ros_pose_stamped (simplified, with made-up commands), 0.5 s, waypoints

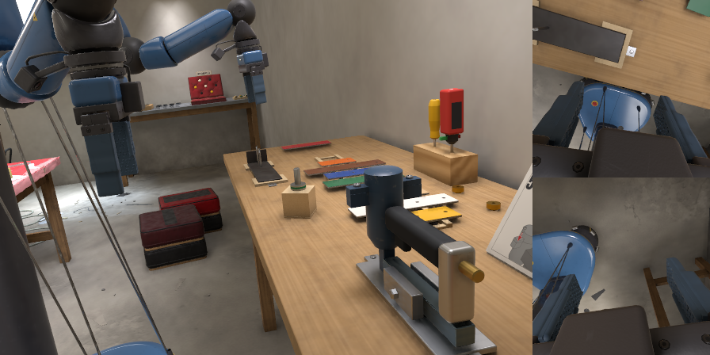R 325 -505 213, 0 0 -100, 0 -100 0, 94. L 577 115 245, 7 1 -100, 13 -99 0, 78. Base. Camera 458 -1061 328, 10 96 -25, 99 -13 -11
right_pose: {position: {x: 0.3254, y: -0.5055, z: 0.2127}, orientation: {x: -1.000, y: 0.000, z: 0.000, w: 0.000}}
right_gripper: {position: 0.0940}
left_pose: {position: {x: 0.5771, y: 0.1153, z: 0.2452}, orientation: {x: -0.997, y: -0.067, z: -0.034, w: 0.001}}
left_gripper: {position: 0.0780}
base: {forward: 0.0000, left: 0.0000, turn_left: 0.000}

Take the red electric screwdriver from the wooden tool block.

right_pose: {position: {x: 0.3254, y: -0.5052, z: 0.2128}, orientation: {x: -1.000, y: 0.000, z: 0.000, w: 0.000}}
left_pose: {position: {x: 0.6271, y: 0.2567, z: 0.2137}, orientation: {x: -0.990, y: -0.125, z: -0.059, w: 0.007}}
left_gripper: {position: 0.0730}
